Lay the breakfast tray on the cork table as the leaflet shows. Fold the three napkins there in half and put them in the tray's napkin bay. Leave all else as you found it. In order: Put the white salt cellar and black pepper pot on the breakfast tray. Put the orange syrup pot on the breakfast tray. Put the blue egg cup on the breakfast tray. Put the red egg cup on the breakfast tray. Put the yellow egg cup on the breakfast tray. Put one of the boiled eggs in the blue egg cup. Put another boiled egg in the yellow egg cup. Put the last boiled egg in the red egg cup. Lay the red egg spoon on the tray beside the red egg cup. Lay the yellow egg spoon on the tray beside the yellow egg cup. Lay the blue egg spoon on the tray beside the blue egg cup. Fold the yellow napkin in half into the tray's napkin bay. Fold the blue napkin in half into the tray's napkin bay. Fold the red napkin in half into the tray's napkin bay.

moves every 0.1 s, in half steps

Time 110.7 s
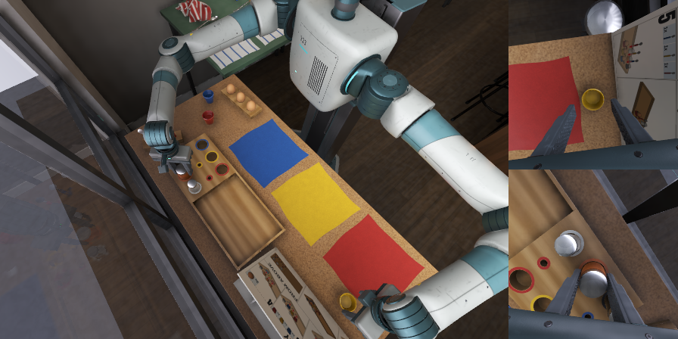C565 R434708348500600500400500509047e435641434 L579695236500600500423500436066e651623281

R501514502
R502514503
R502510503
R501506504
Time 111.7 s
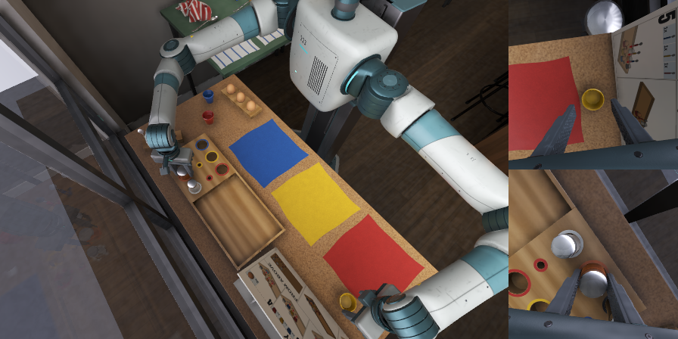C565 R434711348500600500400500509047e436643434 L579695236500600500423500436066e651623281

R502498503500502500516
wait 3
R500498503
hold
hold
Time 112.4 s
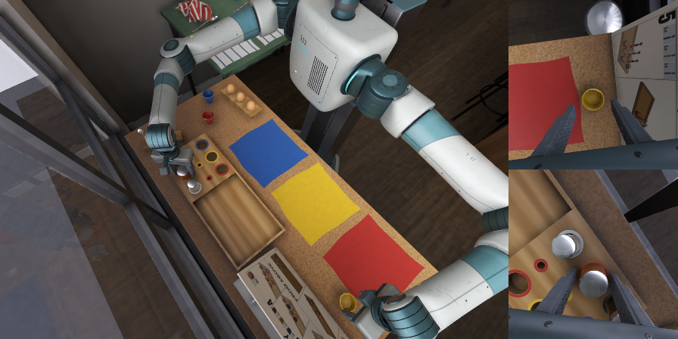C565 R434711348500600500400500509063e436643434 L579695236500600500423500436066e651623281

hold
R501494502500498500509
R501488502
R501476502
R500464503
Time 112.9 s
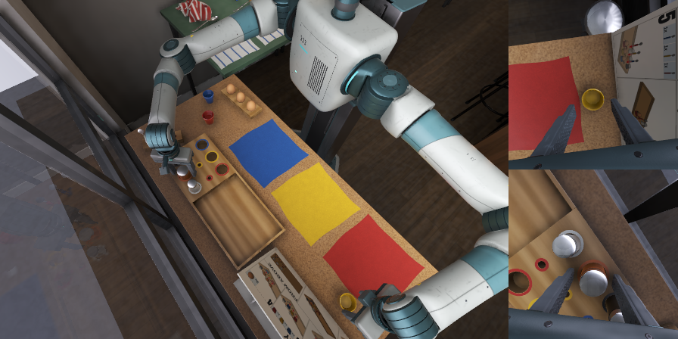C565 R434709348500600500400500509072e436642434 L579695236500600500423500436066e651623281

R500448503
R501436504
R503422508
R506416518
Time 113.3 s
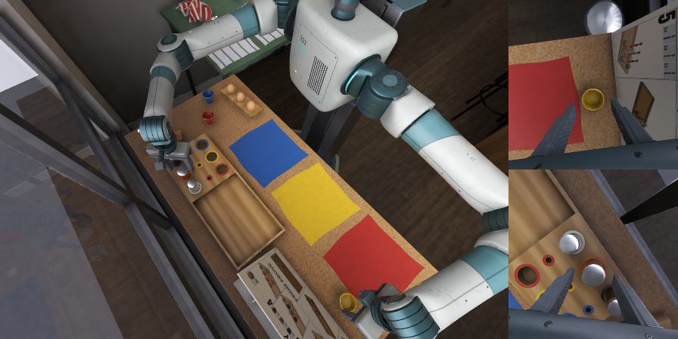C565 R434700348500600500400500509072e435637434 L579695236500600500423500436066e651623281

R515424546e482460536
R525442579e474474565
R533462609e468484593
R539478624
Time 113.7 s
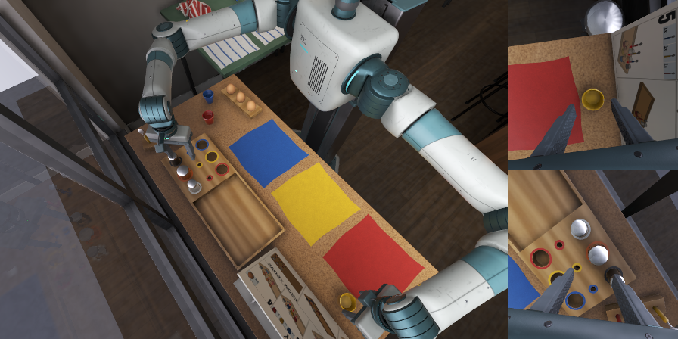C565 R438689358499600499400499509072e431632443 L579695236500600500423500436066e651623281

R540490631
R539494634
R533500636
R527504638
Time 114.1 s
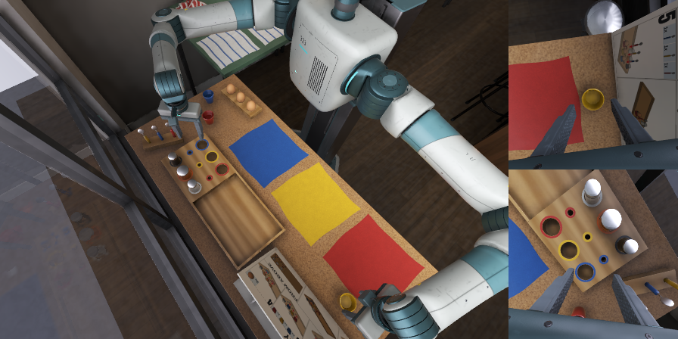C565 R444688380499600499400499509072e427632463 L579695236500600500423500436066e651624281

R520506638
R516508639
R511510640
R508514640
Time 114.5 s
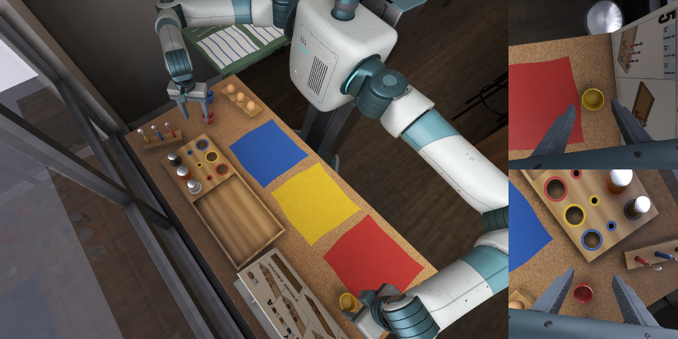C565 R446689402499600499400499509072e426634484 L579695236500600500423500436066e651624281

R507514638
R506514639
R506514639e541494645
R504514638
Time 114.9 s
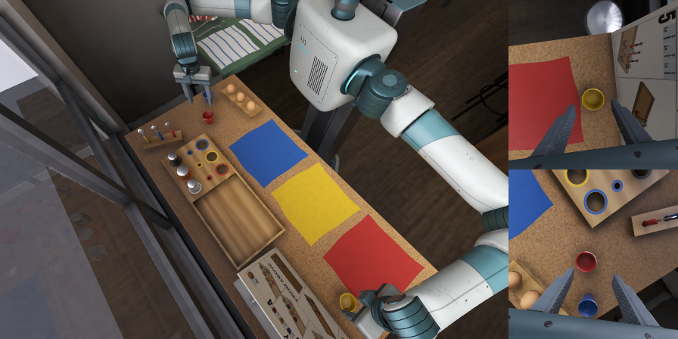C565 R447691425499600499400499509072e431635508 L579695236500600500423500436066e651624281

R506518634
R506526626
R504544600
R503562570
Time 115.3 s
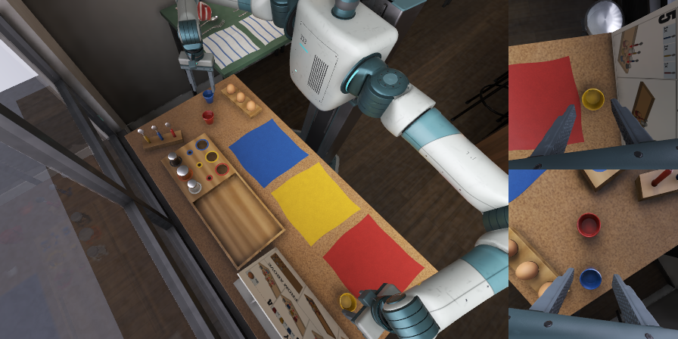C565 R448696446499600499400499509072e442634530 L579695236500600500423500436066e651623281

R502572539
R502572519
R500562507
R501550504
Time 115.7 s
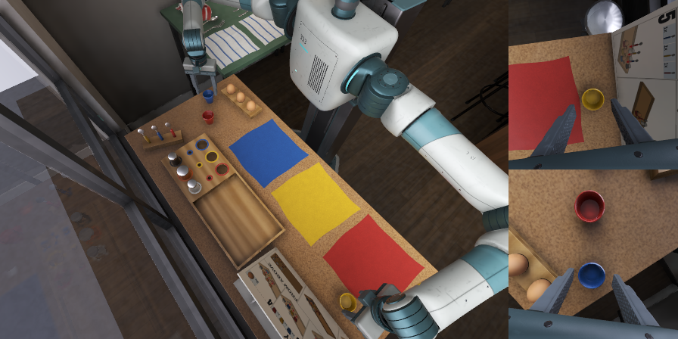C565 R448707450500600500400500509072e445638535 L579695236500600500423500436066e651623281

R501536502
R501524502
hold
hold
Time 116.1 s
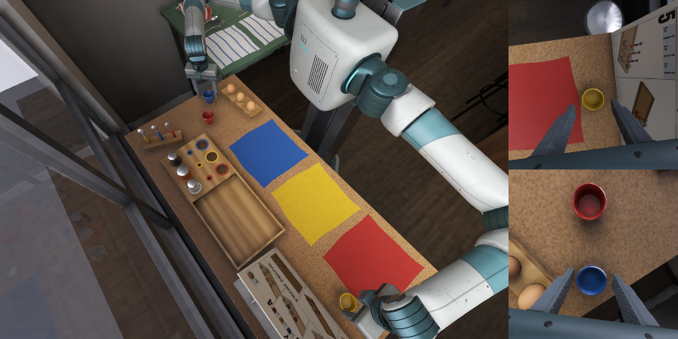C565 R448713450500600500400500509072e445640535 L579695236500600500423500436066e651623281

hold
hold
R503498500500500500497
R506500501
R506500501499500498497
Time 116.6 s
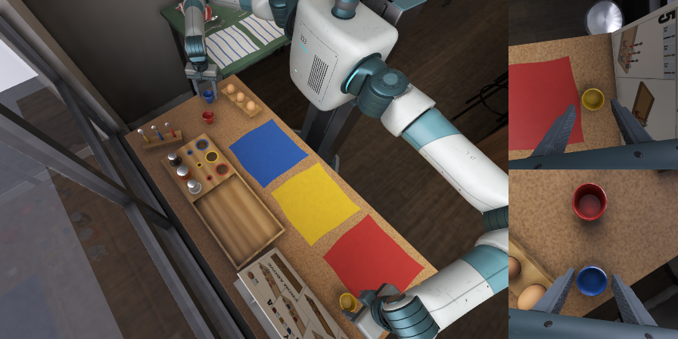C565 R449713450500600500400500509069e445640535 L579695236500600500423500436066e651623281

hold
R501498502500500500497
hold
R500498503500500500497
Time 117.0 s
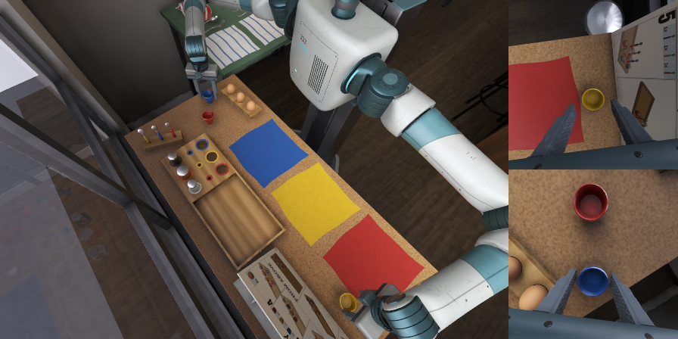C565 R449713450500600500400500509063e445640535 L579695236500600500423500436066e651623281

hold
R501500502500500500497
R501500502
R501500502500500500497
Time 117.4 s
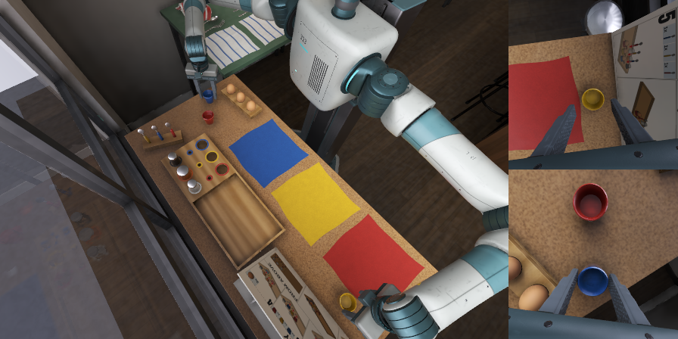C565 R449713450500600500400500509057e445640535 L579695236500600500423500436066e651623281

hold
R501498502500500500497
hold
R501498502498500501497
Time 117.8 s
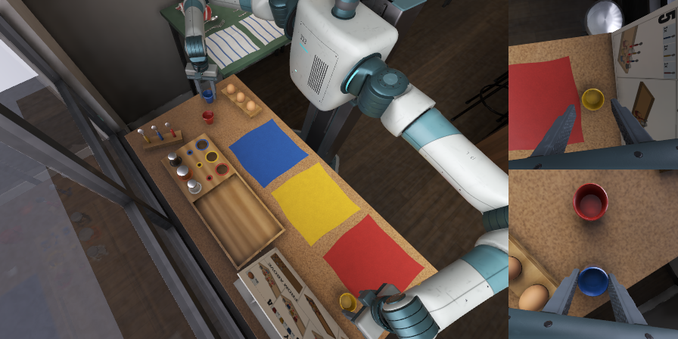C565 R449713450500600500400500509052e445640535 L579695236500600500423500436066e651623281

R501494502
R501490502500500500497
R500480503500500500497
R500468503
